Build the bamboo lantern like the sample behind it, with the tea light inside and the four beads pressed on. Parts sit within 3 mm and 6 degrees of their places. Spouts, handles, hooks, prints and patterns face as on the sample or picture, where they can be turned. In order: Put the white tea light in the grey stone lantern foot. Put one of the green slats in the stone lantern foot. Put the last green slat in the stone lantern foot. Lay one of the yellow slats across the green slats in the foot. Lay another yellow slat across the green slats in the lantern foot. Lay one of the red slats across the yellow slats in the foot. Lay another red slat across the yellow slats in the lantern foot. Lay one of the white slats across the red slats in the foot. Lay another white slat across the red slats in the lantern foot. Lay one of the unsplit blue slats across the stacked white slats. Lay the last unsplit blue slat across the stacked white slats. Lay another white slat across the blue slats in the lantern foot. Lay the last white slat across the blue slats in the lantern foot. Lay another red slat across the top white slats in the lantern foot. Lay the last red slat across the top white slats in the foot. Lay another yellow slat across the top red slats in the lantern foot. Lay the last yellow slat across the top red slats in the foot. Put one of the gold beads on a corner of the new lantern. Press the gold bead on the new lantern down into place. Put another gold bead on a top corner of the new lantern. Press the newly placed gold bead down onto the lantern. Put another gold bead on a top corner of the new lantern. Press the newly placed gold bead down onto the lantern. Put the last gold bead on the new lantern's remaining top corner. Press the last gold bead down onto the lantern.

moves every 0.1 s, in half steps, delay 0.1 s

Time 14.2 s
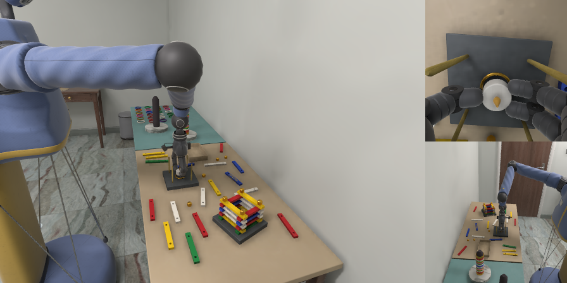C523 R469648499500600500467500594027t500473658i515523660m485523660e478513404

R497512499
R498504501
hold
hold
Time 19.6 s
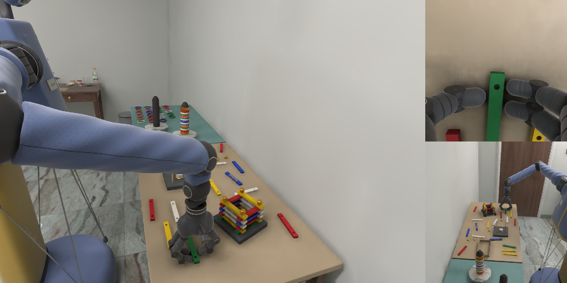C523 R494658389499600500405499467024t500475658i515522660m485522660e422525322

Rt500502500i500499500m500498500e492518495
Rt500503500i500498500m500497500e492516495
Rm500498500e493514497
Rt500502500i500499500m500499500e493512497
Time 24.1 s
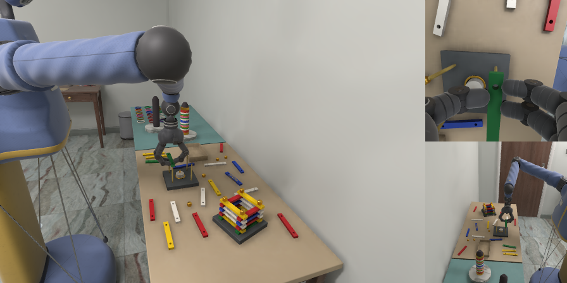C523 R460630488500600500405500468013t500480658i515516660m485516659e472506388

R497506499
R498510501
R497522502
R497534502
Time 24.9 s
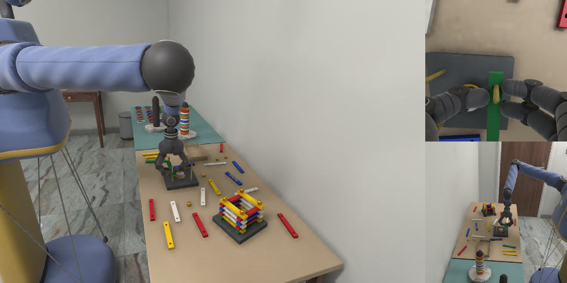C523 R460644488500600500405500468013t500480658i515516660m485516659e474513391

R497544502
R497528502
R496514501
hold
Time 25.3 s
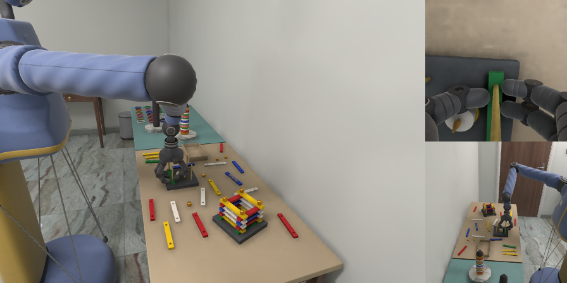C523 R460653488500600500405500468013t500480658i515516660m485516659e475520393

hold
hold
Rt500502499i500498499m500498499
Rt500499500i500499500m500499500
Rt500498500i500502500m500502500
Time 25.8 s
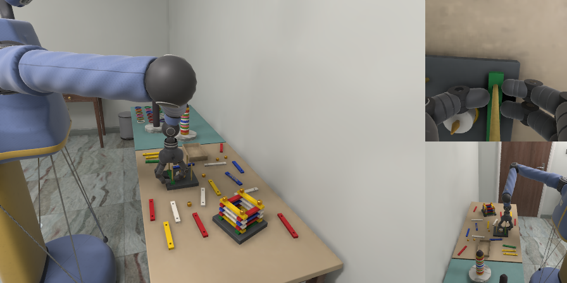C523 R460653488500600500405500468013t500480658i515516659m485516659e475520393

Rt500497500i500503500m500503500
Rt500497500i500504500m500504500
R498498501
Rt500499500
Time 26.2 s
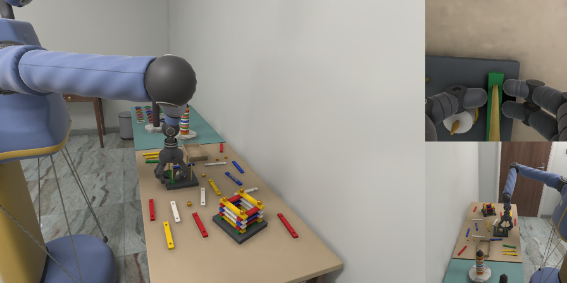C523 R460653488500600500405500468019t500477658i515518659m485519660e475520393

Ri500502500
R498484501t500501500
R498462501i500501500
R498432501i500501500m500501500e492460488
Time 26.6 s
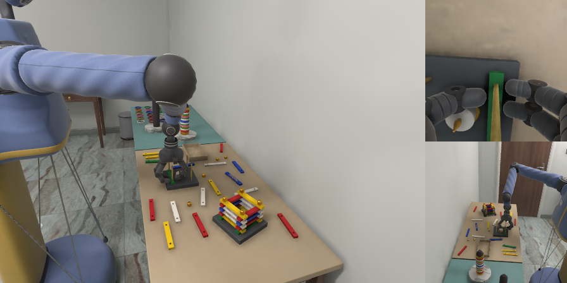C523 R460651488500600500405500468021t500476658i515521659m485521660e475520392

R498400501e488440482
R492392510500510500500e488438493
R480408525498524501500t500500501i500501501
R471438543498538501500
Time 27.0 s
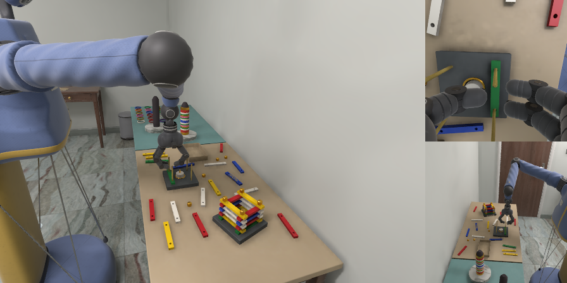C523 R459631490500600501404501473022t500477658i515521659m485521660e473508390

R462472556498550501500m500501500
R455494563498556501500
R452500565500558500500e518480582
R452498565500558500500e514466587
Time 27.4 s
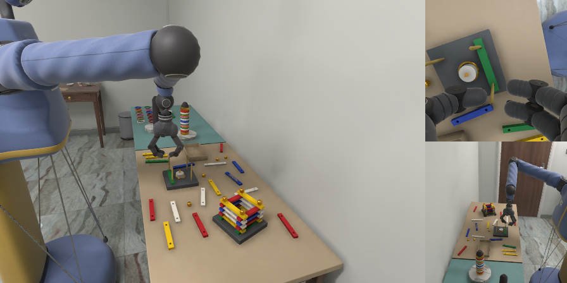C523 R451626502500600500401500510022t500477659i515522660m485522660e476505402

R451498563500560500500e513480582
R452506562501560502500e512506573
R455518563501558502500e512522573
R457528562501556502500
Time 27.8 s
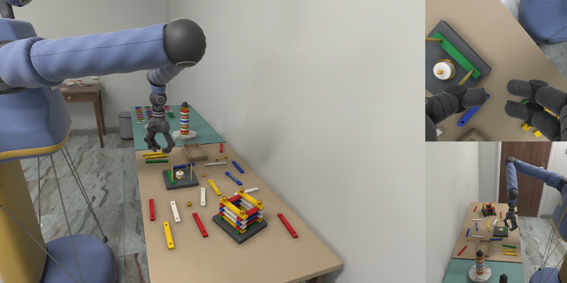C523 R442628515500600500415500552022t500477659i515522660m485522660e479500422

R456536560500556500500
R456542557500556500500
R456544560502556499500
R457544559502554499500e503548570
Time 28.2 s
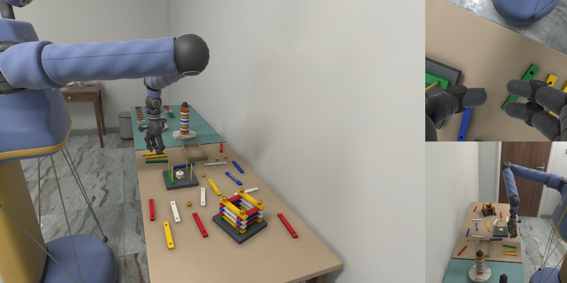C523 R433636528500600499443501582022t500477659i515522660m485522660e481508441

R459544558503554501500e497548569
R462536548501546502500e497542554
R472526537500534500500e497532543
R481514522502520499500
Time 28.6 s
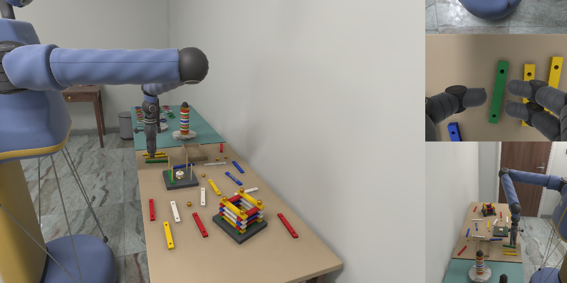C523 R425645540500600499477500597022t500477659i515522660m485522660e481518457

R491506508502508499500
hold
R498498501500500500500
hold
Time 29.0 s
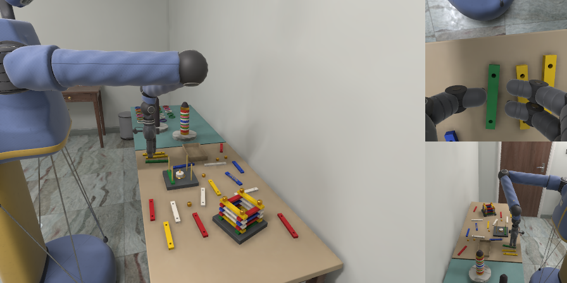C523 R424647541500600500483500598022t500477659i515522660m485522660e481520461

R499508498
R500524488
R500536486
R500538493
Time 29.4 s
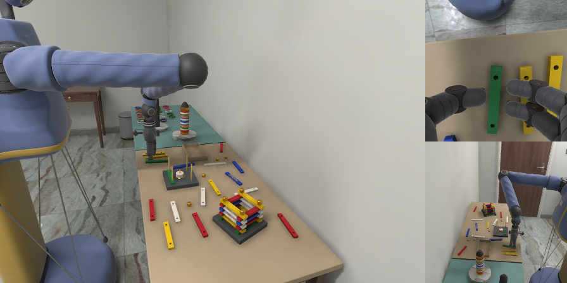C523 R424651540500600500483500599022t500477659i515522660m485522660e481522460

R499530498
R498520497
R498512494
R499510491
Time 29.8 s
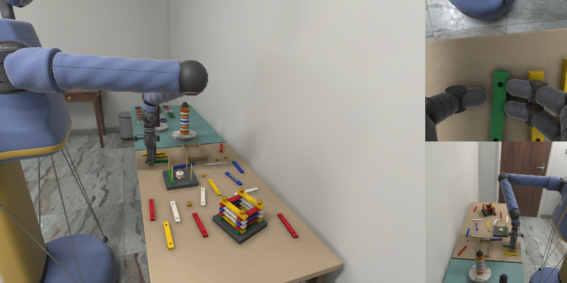C523 R424657539500600500483500598022t500477659i515522660m485522660e481528459

R498508494
hold
hold
Ri500498500
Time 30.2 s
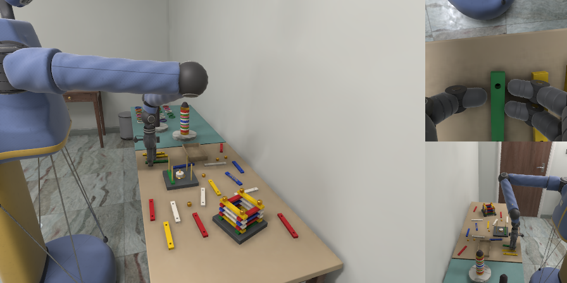C523 R424658538500600501483499598023t500477659i515524660m485522660e481529457

Rt500505500i500495500m500495501
R499502498m500495500
Ri500495500m500495500
R497502499t500503500i500495500m500495500
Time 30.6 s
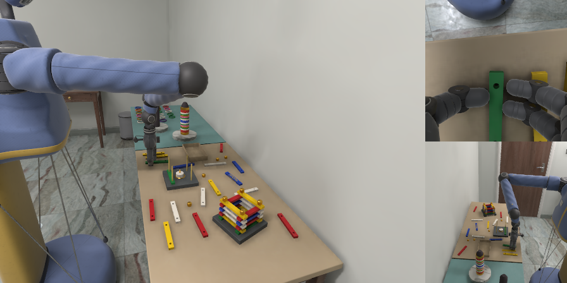C523 R425657538500600501483499598016t500481659i515521660m485519660e481529457

R497502499t500498500i500495500m500500499
Ri500495500m500501500
Rt500500499i500500499m500498499
Rt500504498i500500499m500496499
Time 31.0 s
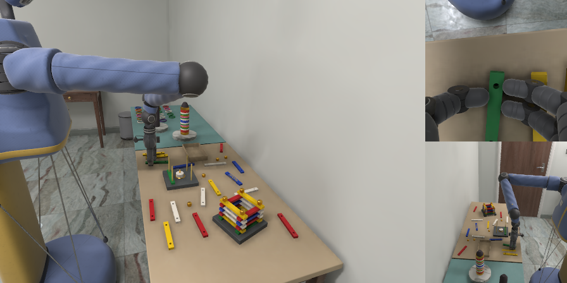C523 R425657538500600501483499598015t500479659i515517660m485518660e481529457

R497500499t500507497i500499499m500494498
R498492501t500506497m500496498e501488504
R500480500499502498500i500497500
R509460496499508498500t500503499i500498500m500496499
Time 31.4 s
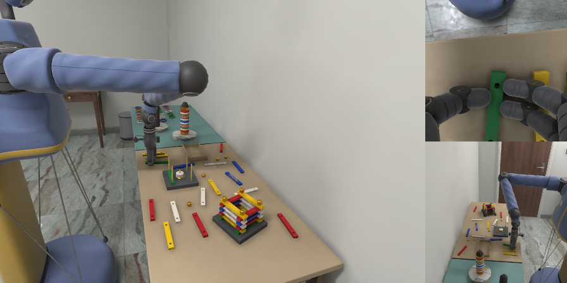C523 R425657538500600500483500599011t500482658i515517659m485516660e481528457

R522446490500518500500t500503499i500498500
R540438481498530501500t500504499i500498499m500495498
R554434477498538501500i500497499m500494498
R558432476500542500500t500505498e501452432
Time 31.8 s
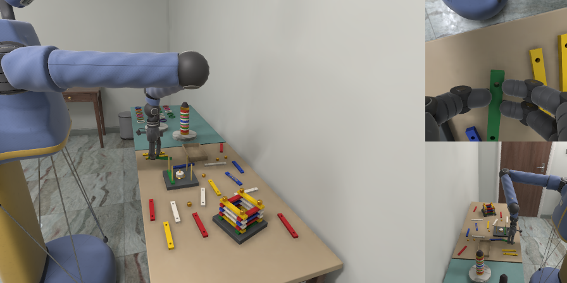C523 R431645535500600500500500600011t500483658i515516660m485516660e482521451

R560432475500544500500
R558432476500544500500i500497499m500494497
R560438475497544499500e495456441
R565454475497546499500e492442451
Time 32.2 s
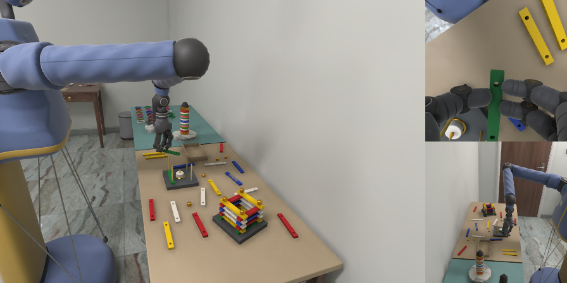C523 R445631529500600501532499595010t500483659i515516660m485516661e482511436

R568472472499548498500e490450452
R569486470500550500500e492480448
R570494468500552500500
R571498470499552498500
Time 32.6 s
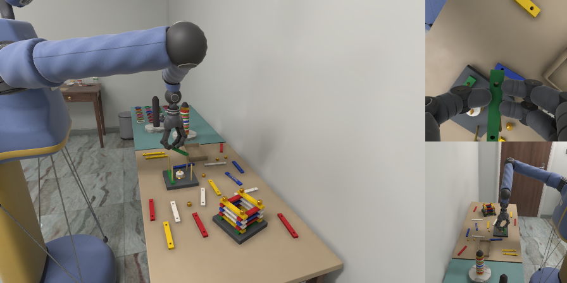C523 R460626522500600500564500577010t500483659i515516660m485515660e480501425

R570500471499552498500
R568500472499550498500
R562504474499546498500e497512466
R548508478499536498500e498512475
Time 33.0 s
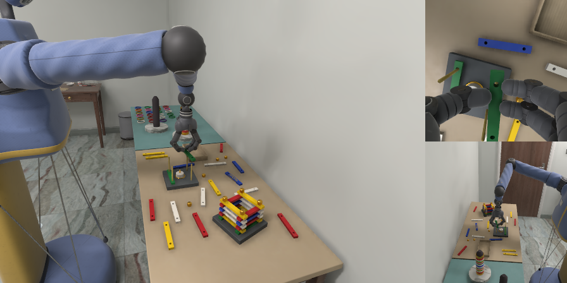C523 R475626516500600500588500547010t500483659i515516660m485515660e479504416

R530510488500522500500e499510484
R514504496502510499500e499508491
R502498499501504497500e499506496
hold
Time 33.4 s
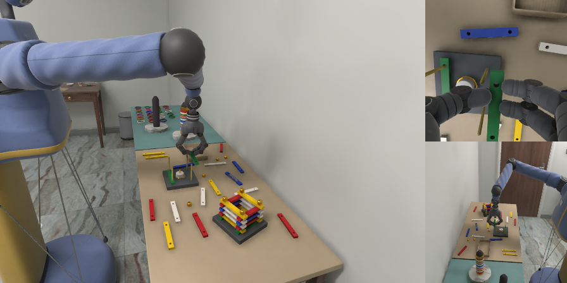C523 R481628513500600500594500533010t500483659i515516660m485515660e479506412

hold
R497488502
R496482501
R484486494m500493496
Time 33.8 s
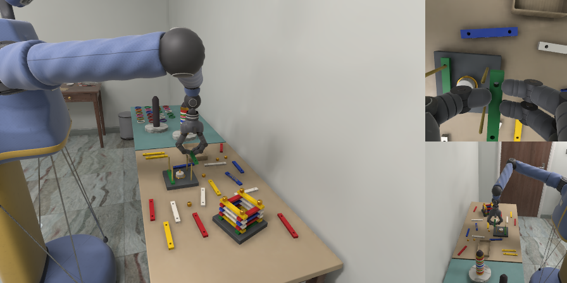C523 R481627513500600500594500533010t500483659i515516660m485515660e478505412

R473494489
R475498488500502500500
R483500492
R491504497
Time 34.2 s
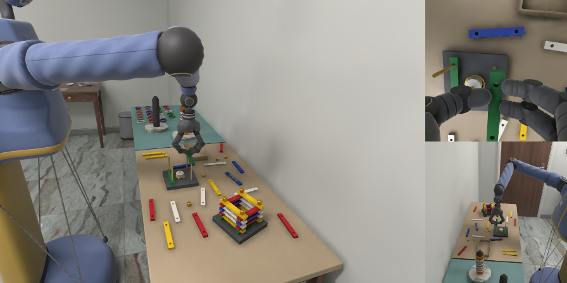C523 R477626511500600500595500532010t500482659i515516660m485515660e478505409

R496506501
R498508501
R498512501
R497522499
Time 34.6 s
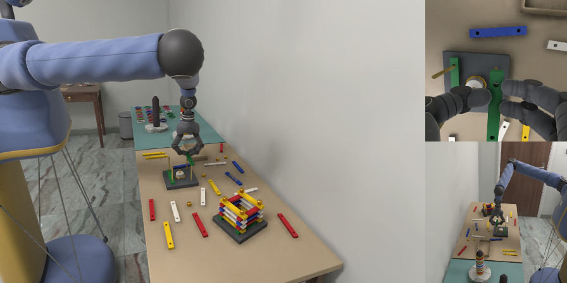C523 R477629511500600500595500532010t500482659i515516660m485515660e478507409

R496534501e504520502
R497548502e505528511
R497560502e506538513
R498564501500500500500e505544508
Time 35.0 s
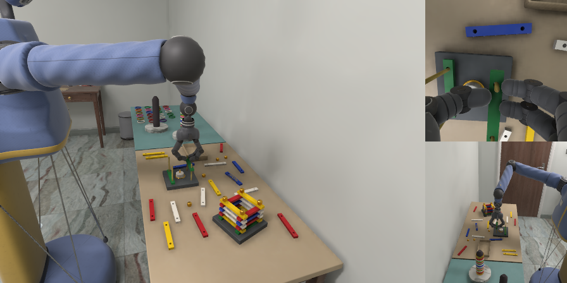C523 R477637511500600500595500532010t500482659i515516660m485515660e479510411

R498558501e504540507
R497544499
R496528501
R496512501
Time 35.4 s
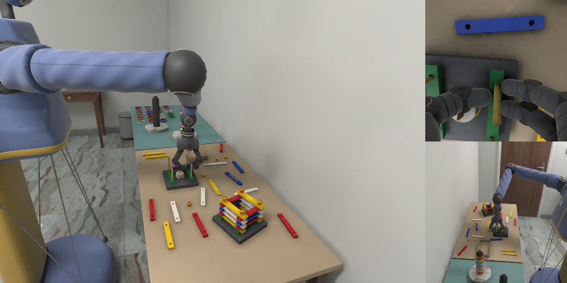C523 R477649510500600500595500532010t500482659i515516660m485515660e480518413

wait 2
Rt500504498i500498499m500494497
Rt500501499i500499500m500498499
Rt500499500i500501500m500501500
Rt500497500i500502500m500502500
